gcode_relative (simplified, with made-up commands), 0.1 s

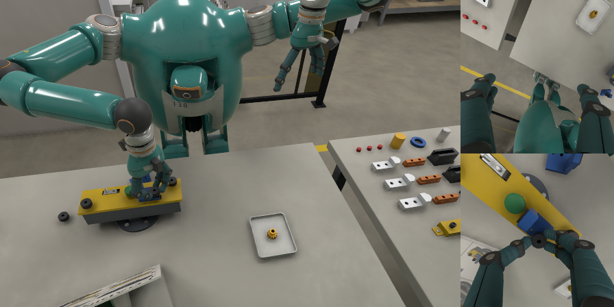R 459 -140 964, -1 0 -100, -69 72 0, 17, tips 0 -17 144, 12 18 146, -12 17 146. L 300 270 1152, 1 0 -100, 42 -91 1, 126, tips 0 75 145, 12 -74 147, -12 -74 147. Base. Camera 939 -50 1548, -69 15 -70, 20 98 2

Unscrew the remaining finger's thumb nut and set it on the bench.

T1 G91 G1 X-0.7 Y0.4 Z0.0 A0.0 B0.0 C10.4 S1.9
T1 M100 (thumb) 0.0 3.7 -0.4
T1 M100 (index) 0.0 -3.5 -0.3
T1 M100 (middle) 0.0 -2.7 -0.5
